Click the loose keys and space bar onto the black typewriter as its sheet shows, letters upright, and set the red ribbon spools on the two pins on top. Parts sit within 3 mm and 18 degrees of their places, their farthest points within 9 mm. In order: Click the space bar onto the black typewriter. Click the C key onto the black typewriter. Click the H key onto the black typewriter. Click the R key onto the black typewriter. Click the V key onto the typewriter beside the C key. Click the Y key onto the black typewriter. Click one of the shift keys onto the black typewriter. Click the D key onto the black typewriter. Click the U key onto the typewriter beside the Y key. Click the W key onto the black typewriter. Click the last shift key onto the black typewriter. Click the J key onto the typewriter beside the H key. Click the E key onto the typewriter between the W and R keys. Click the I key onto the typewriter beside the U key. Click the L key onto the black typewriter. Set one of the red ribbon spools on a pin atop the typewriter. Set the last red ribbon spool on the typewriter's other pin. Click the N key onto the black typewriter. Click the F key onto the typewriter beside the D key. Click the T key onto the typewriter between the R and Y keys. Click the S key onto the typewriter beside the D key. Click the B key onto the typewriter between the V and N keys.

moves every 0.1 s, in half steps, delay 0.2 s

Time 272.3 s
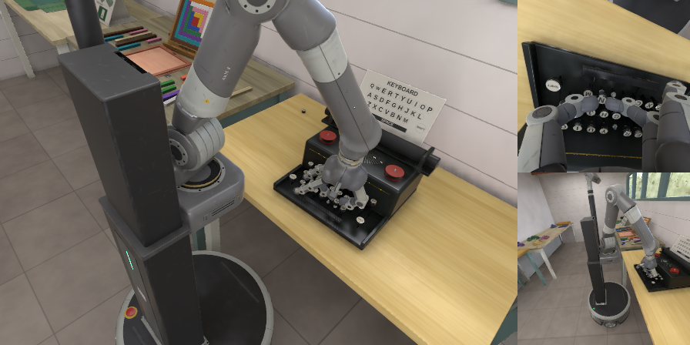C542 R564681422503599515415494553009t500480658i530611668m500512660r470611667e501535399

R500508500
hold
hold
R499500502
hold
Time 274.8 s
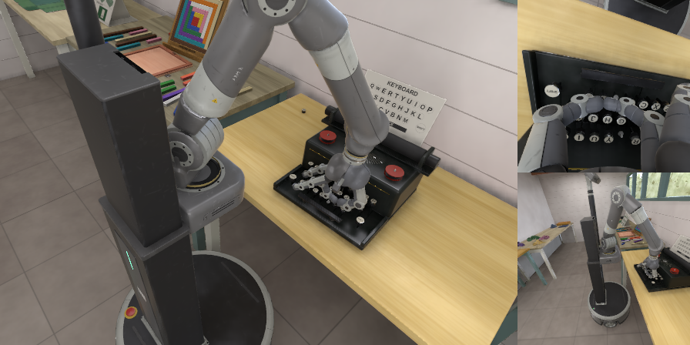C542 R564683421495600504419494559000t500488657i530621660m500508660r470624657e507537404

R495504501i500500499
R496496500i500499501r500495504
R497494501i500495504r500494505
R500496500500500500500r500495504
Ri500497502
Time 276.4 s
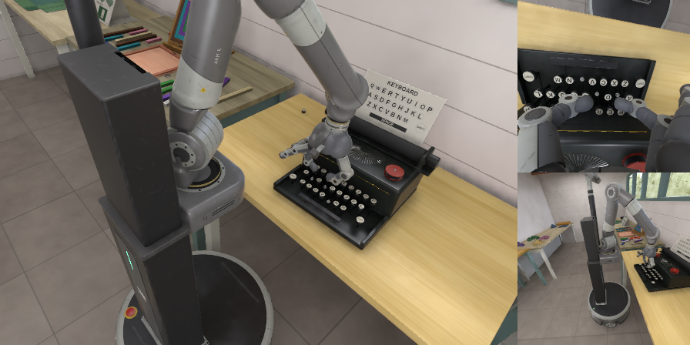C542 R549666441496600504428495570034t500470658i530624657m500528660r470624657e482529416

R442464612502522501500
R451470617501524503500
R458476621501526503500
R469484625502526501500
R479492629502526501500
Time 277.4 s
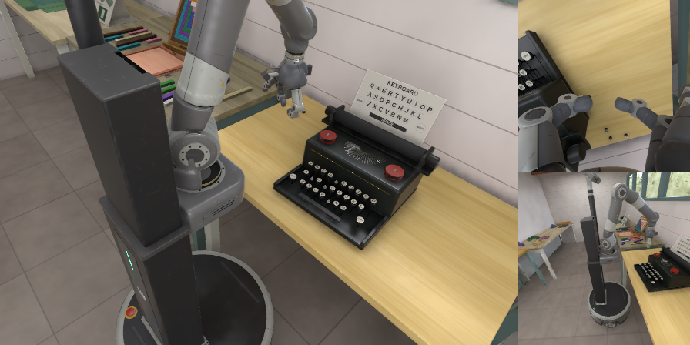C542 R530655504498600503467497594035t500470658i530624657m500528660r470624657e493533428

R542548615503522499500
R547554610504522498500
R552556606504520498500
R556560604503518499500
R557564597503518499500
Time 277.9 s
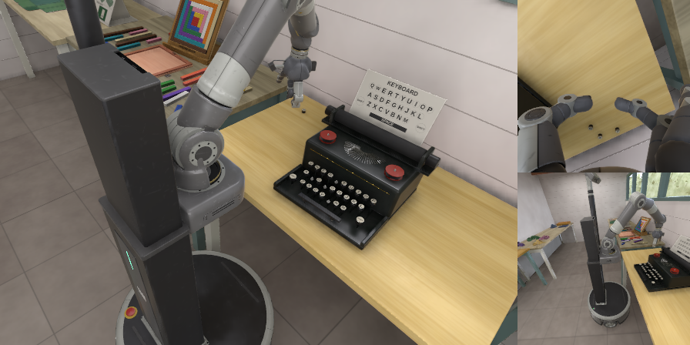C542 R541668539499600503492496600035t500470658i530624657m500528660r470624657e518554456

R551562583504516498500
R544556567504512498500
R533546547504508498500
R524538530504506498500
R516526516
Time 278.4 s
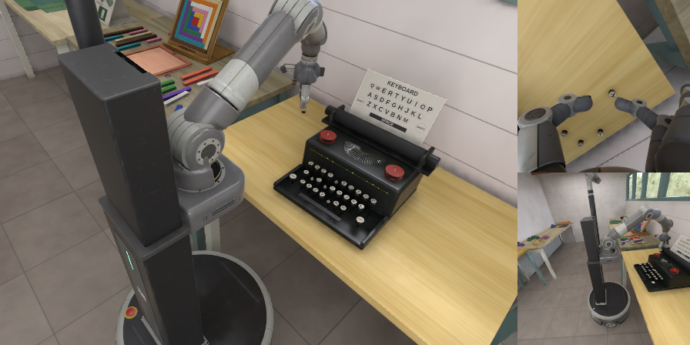C542 R554683562499600504506496600035t500470658i530624657m500528660r470624657e524576475

R508514507501500498500
R503506502
hold
hold
hold
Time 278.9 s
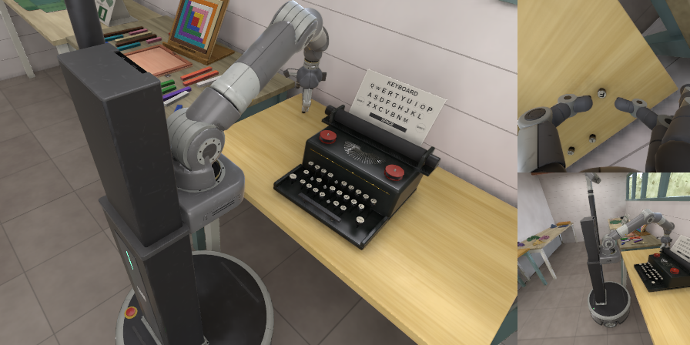C542 R556688565500600505508495600035t500470658i530624657m500528660r470624657e525580477

hold
R500508500t500506500m500495500
R501516498
R501522498m500495500
R501522498t500503500m500495500
R500518500t500502500m500495500
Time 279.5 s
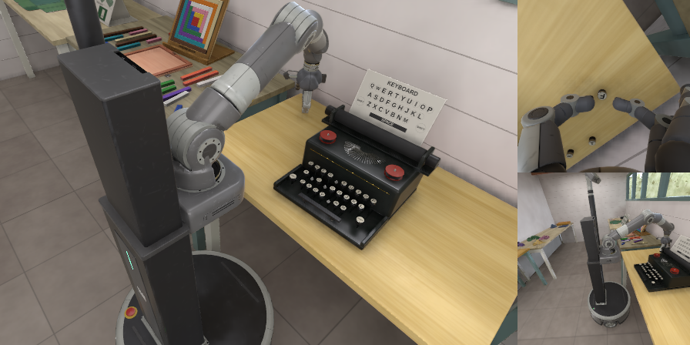C542 R556691565500600505508495600025t500475658i530624657m500523660r470624657e526581477

R500512500t500502500m500495500
Rt500503500m500495500
Rt500504500m500495500
Rt500504500m500495500
Rt500504500m500495500
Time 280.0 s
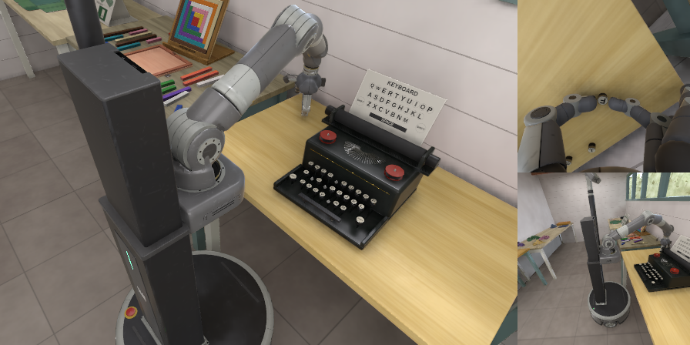C542 R556694565500600505508495600015t500478658i530624657m500516660r470624657e526582478

Rt500504500m500495500
Rt500500499m500499500
Rt500501498i500497503m500497498r500497503
Ri500495504r500493506
R498500499t500503499i500493506m500496498
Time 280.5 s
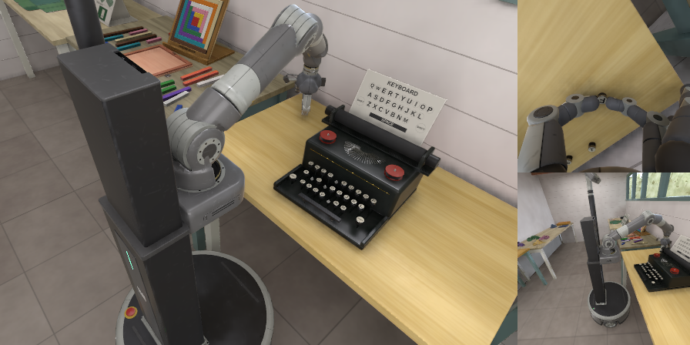C542 R556694565500600505508495600009t500480658i530624657m500513661r470624657e526582478

R496488495i500493506r500495504
R491474488i500494505r500495504
R475456467i500493505r500495504e495448465
R459444446
R446440425500498500500
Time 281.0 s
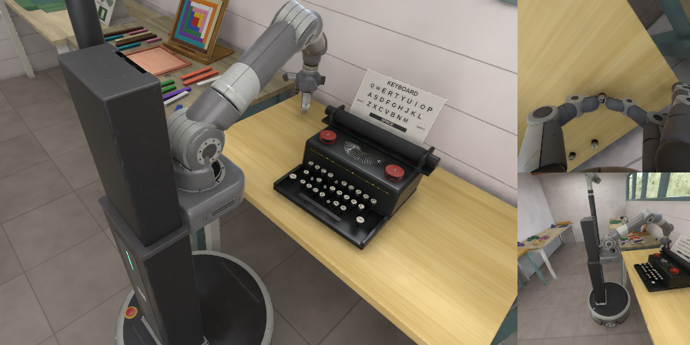C542 R555690563500600505508495600009t500480658i530615665m500513660r470616664e525579476

R438444411
R436448403499496502500
R437452397499494502500
R442458393499492502500
R448462389497490501500
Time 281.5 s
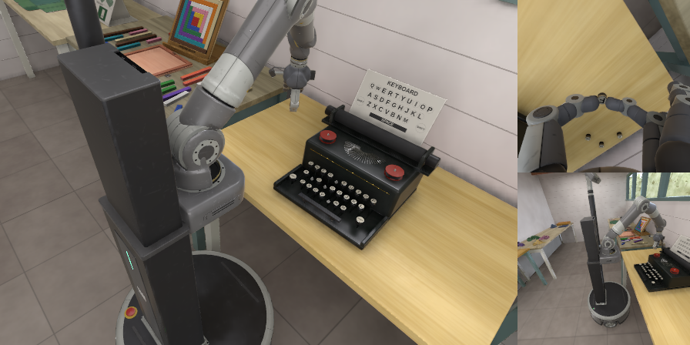C542 R539675540501600506506494600009t500480658i530611667m500513660r470613667e518555458

R458468385497486501500
R467474382496482502500
R481480376496480502500
R494486374496476502500
R508492373499470502500
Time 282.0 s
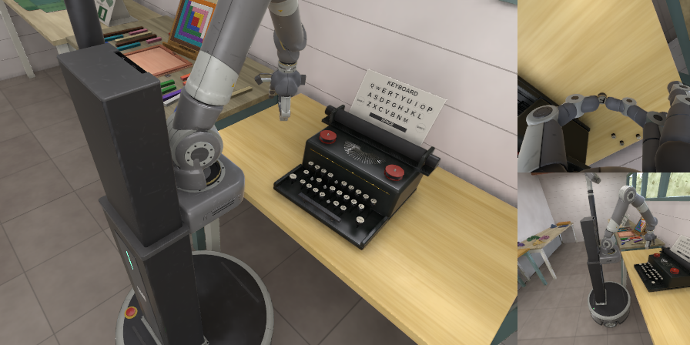C542 R527666509501600506493494600009t500480658i530611667m500513660r470613667e501536435

R523496377499464502500
R536498382497462501500
R546500388496460502500
R554500390497458501500
R563502391497456501500
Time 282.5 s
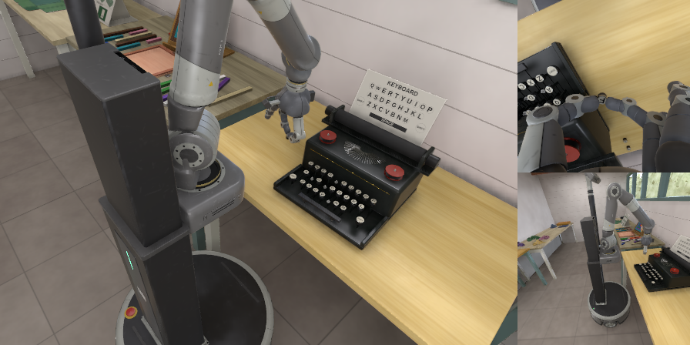C542 R534665472498600505458495591009t500480658i530611667m500513660r470613667e481529420

R568508394497454501500
R571514400500454500500
R564522412500460500500e556512463
R555528428498466499500
R541534452498478499500
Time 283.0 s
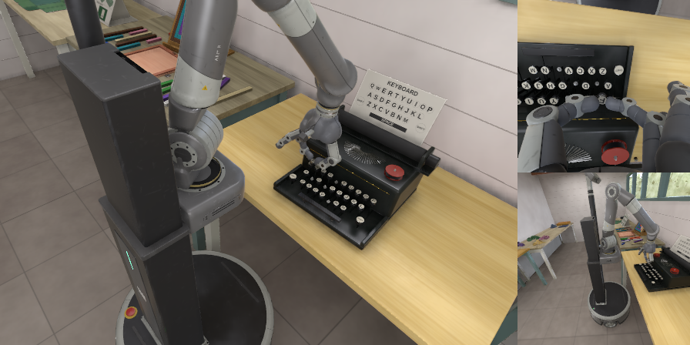C542 R550667446496600505427494568009t500480658i530611667m500513660r470613667e485530415

R524536475498488499500
R510528490498494499500
R505516496
hold
R500502500
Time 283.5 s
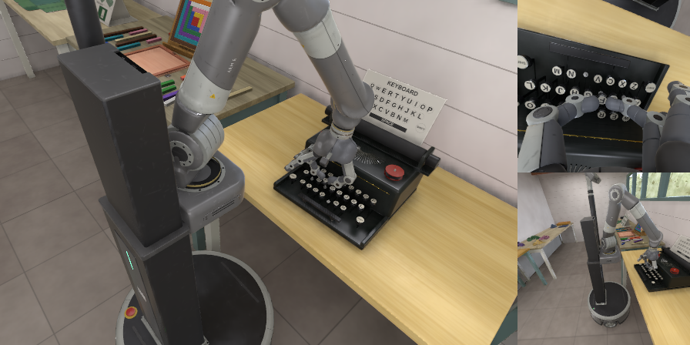C542 R557675437495600503417494556009t500480658i530611667m500513660r470613667e499533408

hold
hold
hold
R501502503500496500500
R503506506501494498500
R503508506501494498500
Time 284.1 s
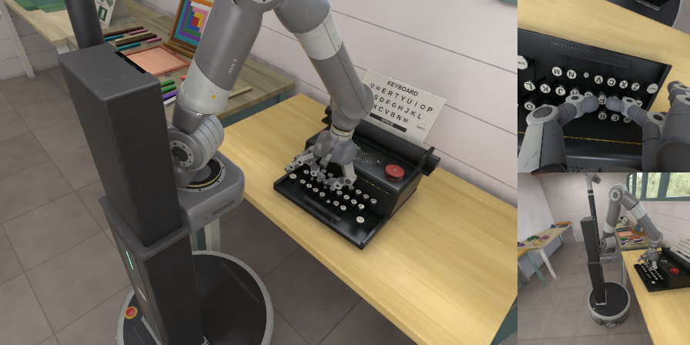C542 R557676437495600503417494556009t500480658i530611667m500513660r470613667e500534408

R502508504
R502508501500498500500
R500508500
hold
R499502502
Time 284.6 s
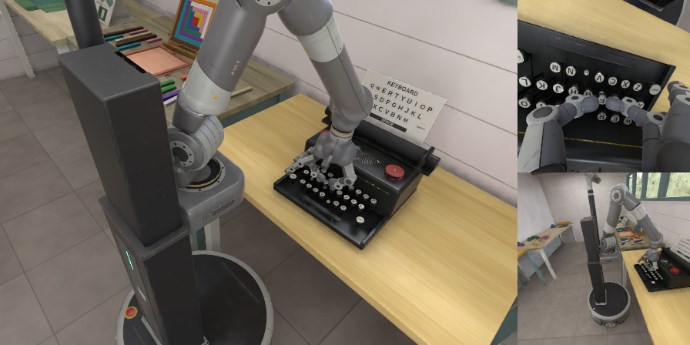C542 R558678438496600503415495552009t500480658i530611667m500513660r470613667e502535408

hold
R500500500
Rt500502499m500497498
Rt500501500m500499500
R500502500t500499500m500501500
R500500500t500497500m500502500
R500496500m500503500
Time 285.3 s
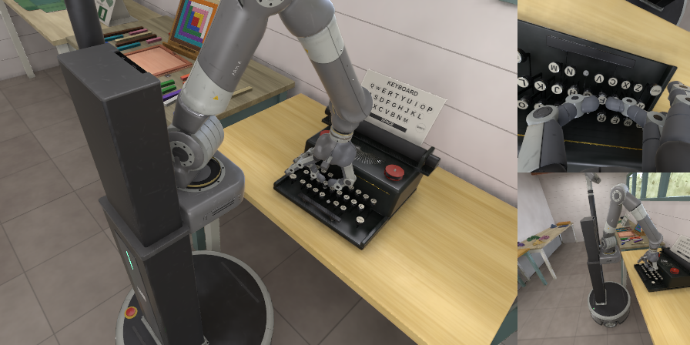C542 R558679438496600503415495552009t500480658i530611667m500513661r470613667e503535407

Rt500497500
R500498500m500502500
hold
hold
R502500501506508494500t500506500i500513490m500495500r500512490
R504500505514516487500t500507500
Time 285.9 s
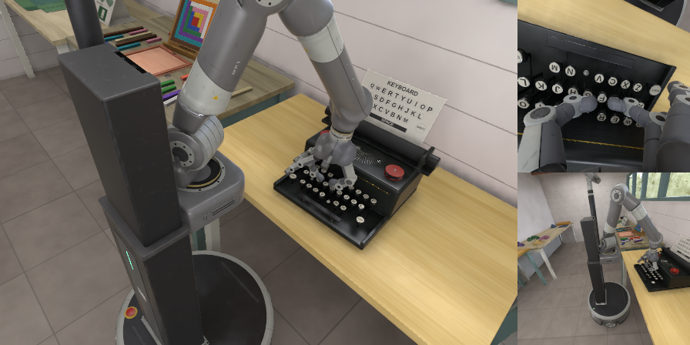C542 R558678438496600503415495552015t500477658i530611667m500516660r470613667e502535408

R502498504518518485500m500494500
R503498502516518484500t500505500m500494500
R502506501510512490500t500504500r500501499
R500512500t500504500
R502514501t500504499
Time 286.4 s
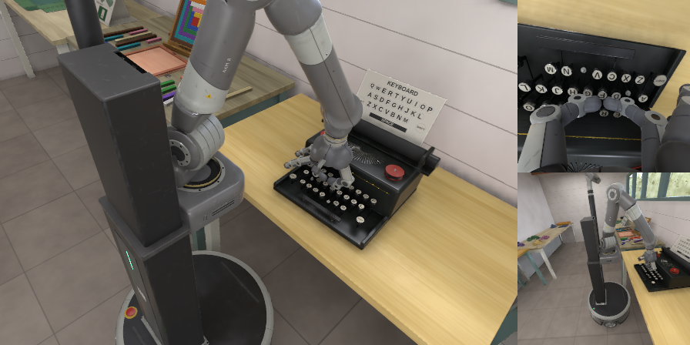C542 R559678439509598515423497564000t500485658i530624658m500508661r470625657e496533406

R500514500t500503500m500499500
hold
Rt500503501
R497502501
R497494501t500498501m500500501
Rt500499500i500498502m500498499r500497502
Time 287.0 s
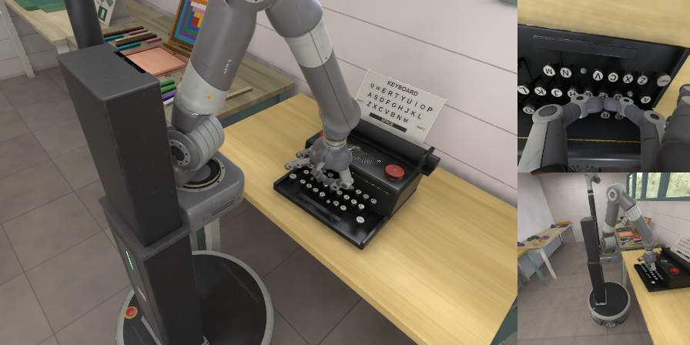C542 R559679439509598516423497564000t500488657i530624657m500508660r470624657e497533406

Rt500501499i500495504m500497498r500495505
Rr500494505
R500498500i500496503r500495504
R500496500t500501500i500497503r500496503
R500486504t500496500i500500501m500503500r500501500
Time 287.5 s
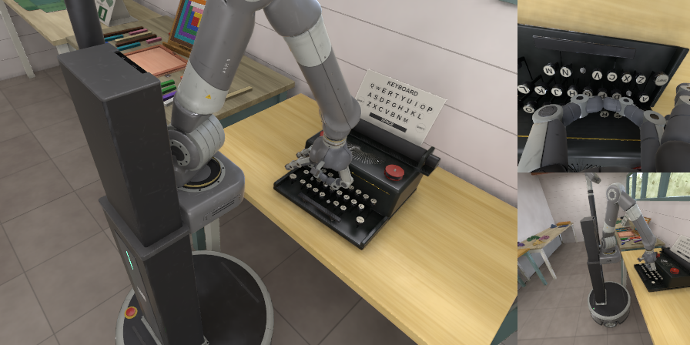C542 R559679439509598516423497564000t500488658i530620661m500508660r470620661e496533406

R498472511t500488502i500503497m500513500r500505496
R497452529t500483501i500506495m500519500r500507494
R494436550499502502500t500485501i500505496
R493426572t500491500i500506494
R493422588499502502500t500496499m500504500
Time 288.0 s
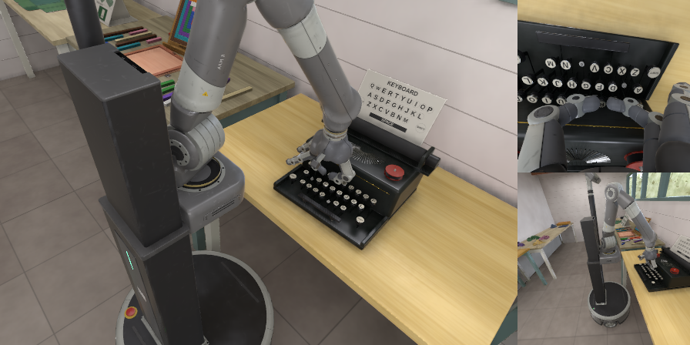C542 R558670444509598516423497564022t500476659i530620662m500522660r470622659e487530411

R493426595499504502500
R496432599501504503500
R498438603501502503500
R504442606498504503500
R508452611
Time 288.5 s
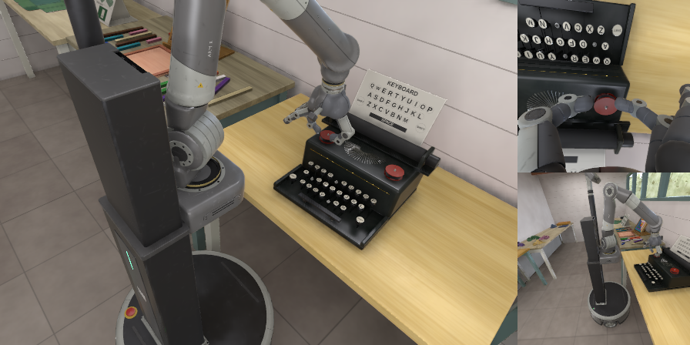C542 R557652466508599514425497567034t500470658i530624657m500528660r470624657e479528417

R513462614501504503500
R518472617501504503500
R525478616501504503500
R533486616499504502500
R538492614500504500500
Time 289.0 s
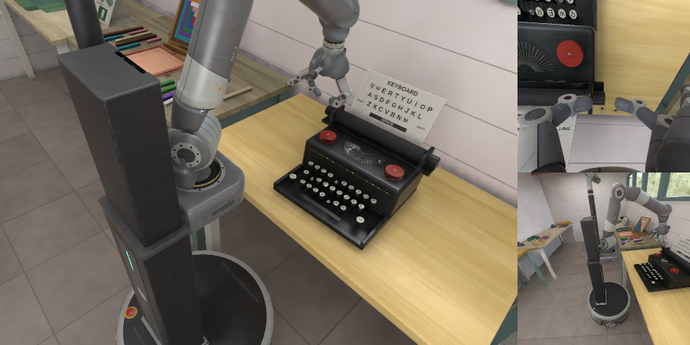C542 R560638500506599512428496570034t500470658i530624657m500528660r470624657e501534422

R545498614500506500500e585558565
R552502611500506500500
R556510606502504501500
R558520603502502501500
R556542590500502500500
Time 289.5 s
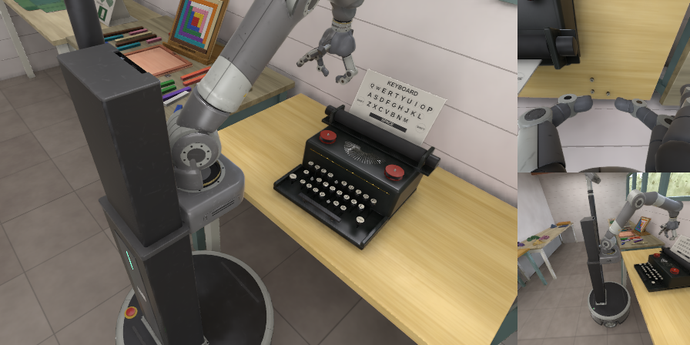C542 R572637531504599510432496574034t500470658i530624657m500528660r470625657e523552442

R554566579500502500500
R545588563501502498500
R534604545503502499500
R524612530
R517614519
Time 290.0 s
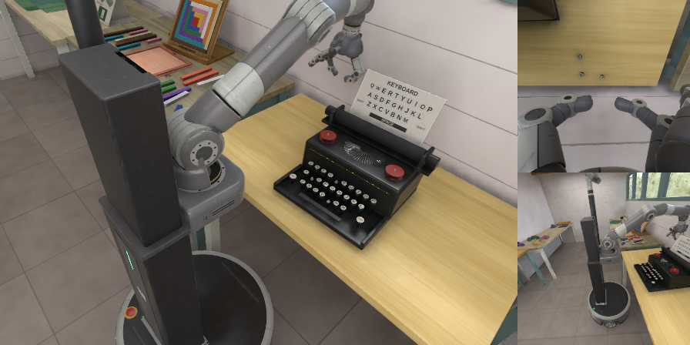C542 R584652552503600508434495575034t500470658i530624657m500528660r470625657e532572462

R510604510
R507586504e521540503
R504566500
R504548498501500498500
R501528498
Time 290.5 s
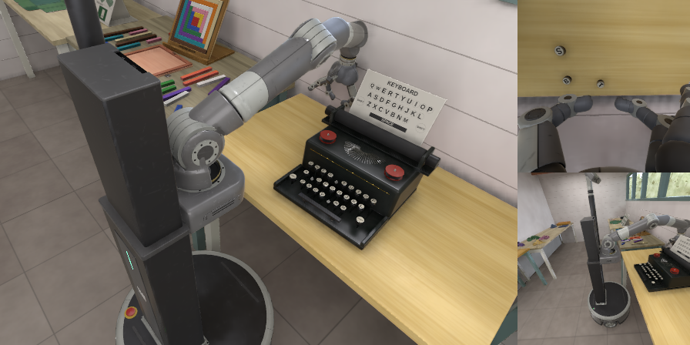C542 R588681558503600509435495576034t500470658i530624657m500528660r470625657e538588469

R500514500
hold
R501502498
R500500500
hold
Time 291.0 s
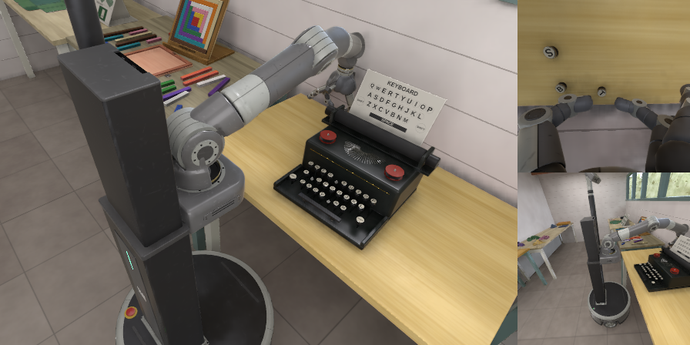C542 R589688558504600509435495576034t500470658i530624657m500528660r470625657e539591469

hold
R500506500t500507500m500495500
R501516498
R501522498502500501500m500495500
R498522499m500495500
R498518499t500502500m500495500
R500512500t500502500m500495500
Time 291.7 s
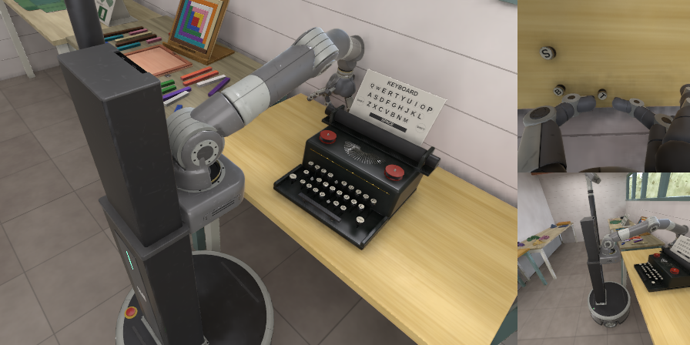C542 R589691558503599510435495576024t500476658i530624657m500523660r470625657e540593469

Rt500503500m500495500
Rt500504500m500495500
Rt500504500m500495500
Rt500504500m500495500
Rt500504499m500495500
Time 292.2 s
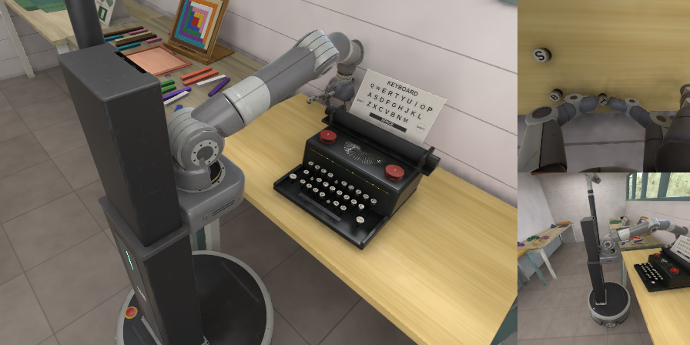C542 R589694558503599510435494576012t500480658i530624657m500515660r470625657e540594469

Rt500500499i500500501m500498499
Rt500501498i500498502m500497498r500495504
Ri500494505r500493506
R500498500t500503499i500493506m500496498r500492506
R498486499t500503499i500497502r500493505
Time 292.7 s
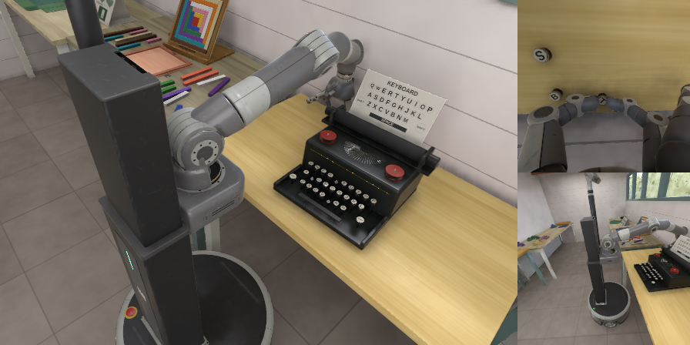C542 R589694558503599510435494576009t500481658i530625656m500513661r470624658e540594469

R493472496500502500500i500501499r500493505
R473462480499514502500
R451464465499530502500
R447478460497554501500e462420485
R451496465496574502500e447432511
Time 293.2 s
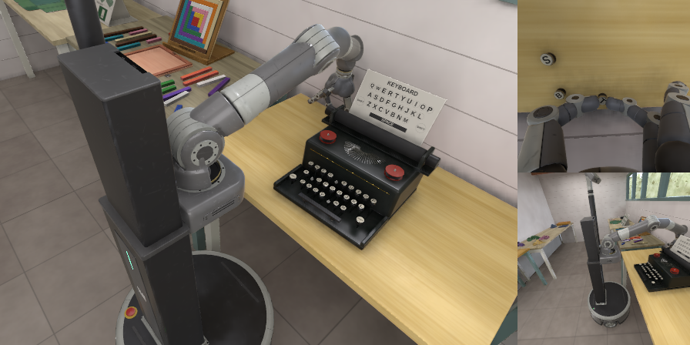C542 R584688555503599510441494581009t500481658i530613667m500513660r470612666e538583464

R460504473496584502500e450452519
R469504478496588502500i500504497r500499501
R474508481499588502500
R477510484498588499500
R478510485499580497500
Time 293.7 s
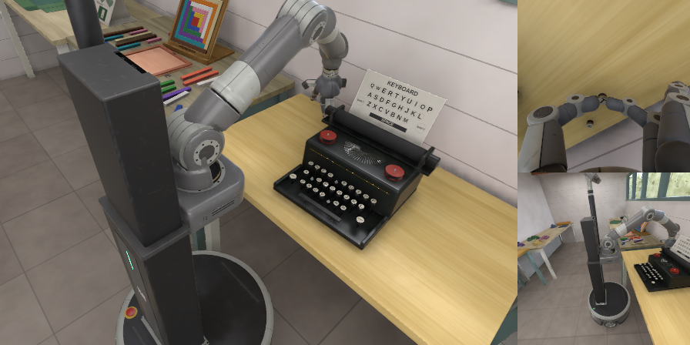C542 R574687547507600504503496600009t500481658i530613667m500513660r470611667e527571467

R482512487499570497500
R489518491499554497500
R491520495499538497500
R495518497501522498500
R498512499500510500500
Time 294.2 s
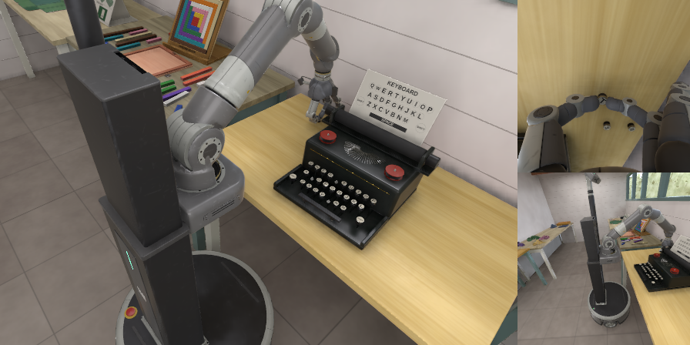C542 R569690543510600498567495574009t500481658i530615665m500513660r470611668e520569473

R498508499500502500500
hold
hold
hold
Ri500501499
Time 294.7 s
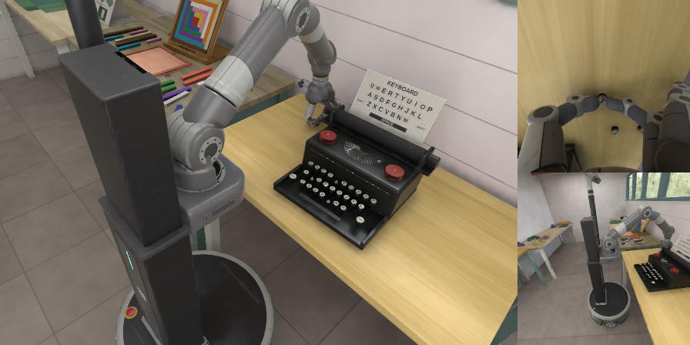C542 R568694543510599497575494566009t500481658i530615665m500513660r470611668e519570474

Rt500501499m500498499
R501496498t500499500i500501500m500501500
R500492500t500498500m500502500
R500492500t500496500m500504500
Rt500496500i500505496m500507500r500506496
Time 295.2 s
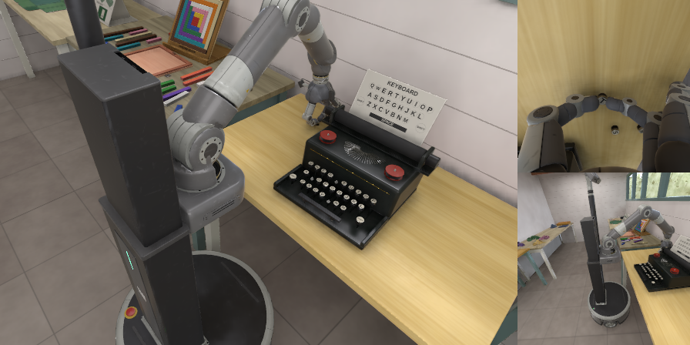C542 R568693542510599497575494566010t500480658i530614666m500513660r470611668e519569474

Ri500507495r500510493
Ri500507494r500510492
R500498500t500498500i500505496m500503500r500507494
R500486500500496500500t500493500i500503497m500508500r500504496
R500472500499486502500i500505496r500503497
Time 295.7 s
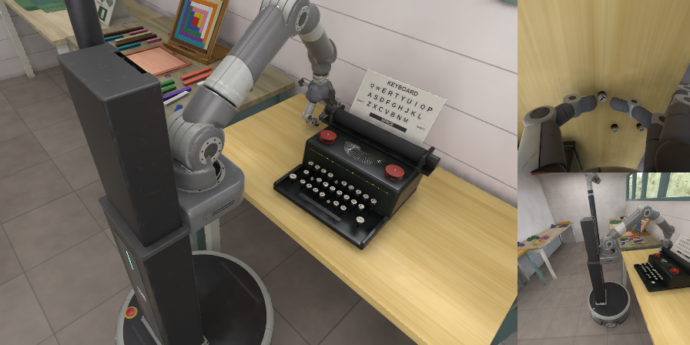C542 R568692542510599497575494566021t500476658i530620661m500521660r470619662e518569474

R500464500498462503500
R501466498499436506500
R499474497499420506500t500499500r500507494
R499484497499412506500
R500490500500406507500r500508493
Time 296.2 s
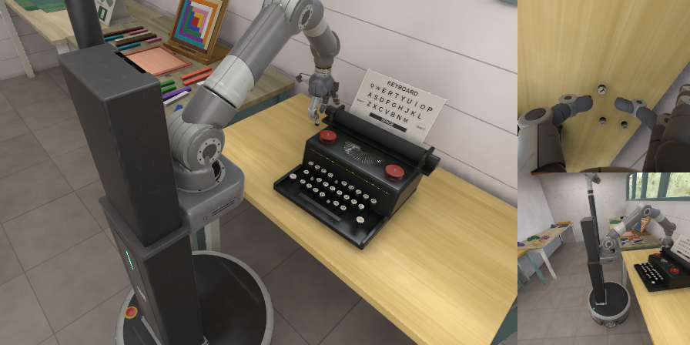C542 R568685542508600500546497589034t500470658i530625657m500528660r470617663e520566470

R501494498501404505500r500503497
R501496498502402504500
R498500499503402502500e538514466
R500502500506404501500
R501502498506404501500
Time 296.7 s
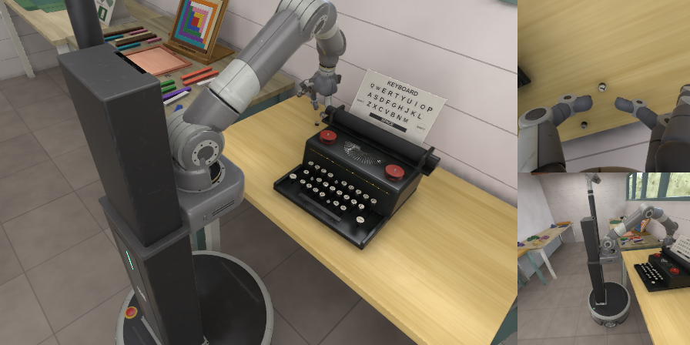C542 R567682542501600505448496586035t500470658i530625657m500528660r470624657e530567459

R499500497507404500500
R498504499510406499500
R501506498510414499500
R501510498508428498500
R500516500506446497500
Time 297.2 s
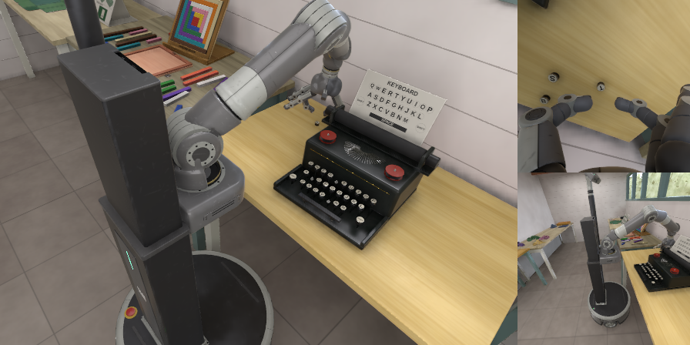C542 R567683542494599511401493512035t500470658i530625657m500528660r470625657e538572452

R498522499505462499500
R500518500503478499500
R500514500503492499500
hold
R500502500500500500500
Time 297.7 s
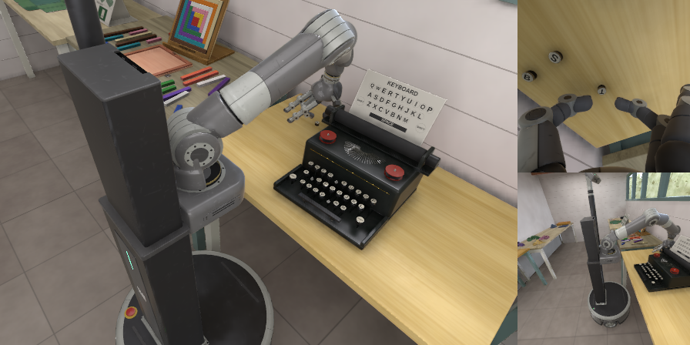C542 R567688542492599513402494480035t500470658i530625657m500528660r470625657e542576450

hold
R500500500
hold
hold
R500508500500496500500t500505500m500494500
R501516498500492500500
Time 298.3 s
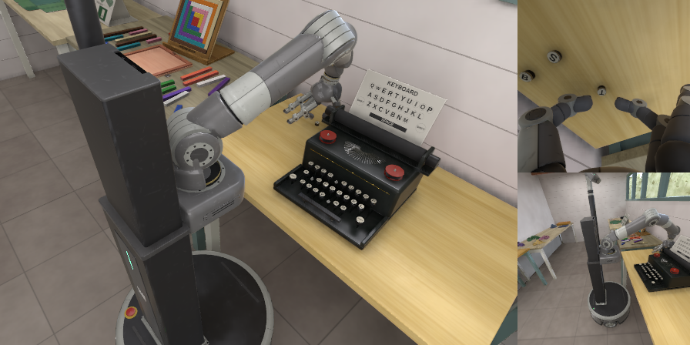C542 R567688542492599513402494480035t500470658i530625657m500528660r470625657e542576450

R501522498500492500500
R501522498500494500500t500503500m500494500
R498518499t500503500m500494500
R500510500m500494500
R500504500t500504500m500494500
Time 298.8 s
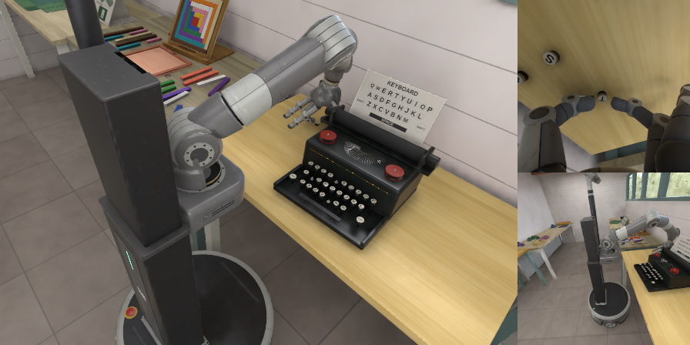C542 R567693542491599512404494474022t500475658i530625657m500521661r470625657e543579451

Rt500504500m500494500
Rt500504500m500494500
Rt500505499m500494499
Rt500500499m500499499
Rt500501499i500497503m500497498r500497503
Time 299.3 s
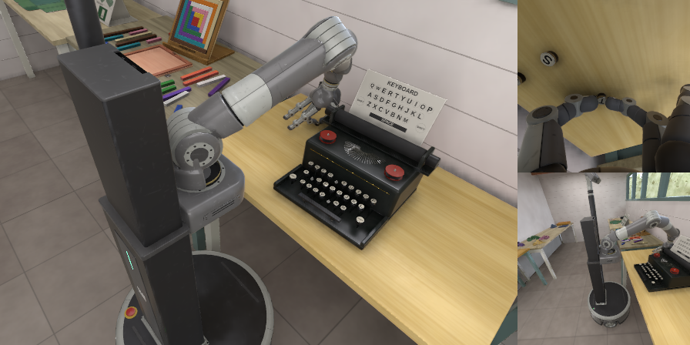C542 R567694542491599512404494474010t500479659i530625657m500512661r470625657e544580451

Ri500495505r500493506
Rt500502499i500494505m500496498r500493506
R500498500i500495504
R498488499i500496503r500495504
R497470498i500495504
